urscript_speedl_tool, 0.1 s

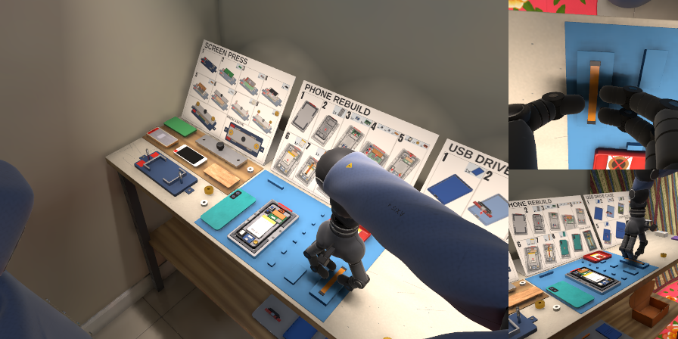R 179 829 555, 0 100 0, -73 0 69, 16, tips 0 -22 158, 15 17 159, -15 17 159. Camera 860, -1 66 75, 100 1 0

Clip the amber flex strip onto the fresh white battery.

speedl(in_tool([0.002, 0.005, 0.028, 0.00, 0.00, 0.00]), a=5)
rq_move(238)
set_thumb([0.000, 0.032, -0.036])
set_index([0.000, -0.049, -0.027])
set_middle([0.000, -0.049, -0.026])
